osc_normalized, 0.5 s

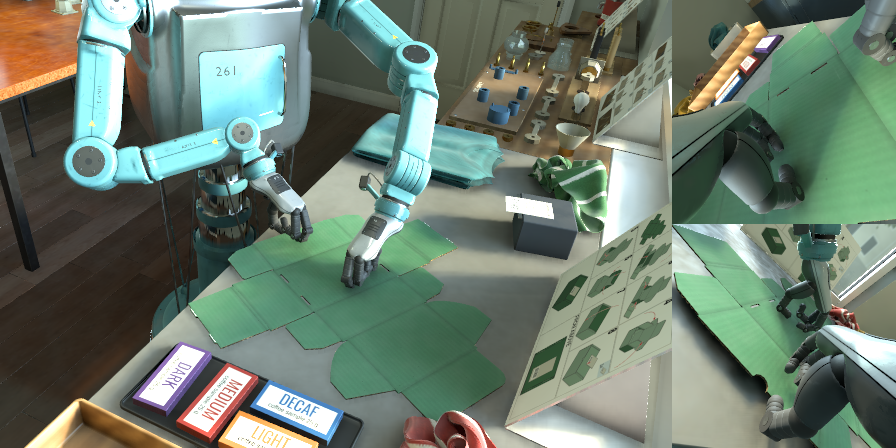R 422 -38 9, 13 2 -99, 97 22 13, 20, tips 17 21 108, 17 70 107, 6 44 74. L 585 22 -4, 1 -1 -100, -41 91 -1, 10, tips 16 -29 103, 18 -65 105, 6 -43 72. Base. Camera 1247 -520 688, -68 49 -55, 54 84 8

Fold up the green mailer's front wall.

[0.012, -0.002, 0.034, 0.007, -0.039, 0.006, 0.89, 0.000, 0.000, 0.000, 0.000, 0.000, 0.000, 0.000, 0.000, 0.000, 0.000, 0.000, 0.000, 0.000, 0.000, 0.000, 0.66, 0.000, 0.000, 0.000, 0.000, 0.000, 0.000, 0.000, 0.000, 0.000, 0.000, 0.000, 0.000]
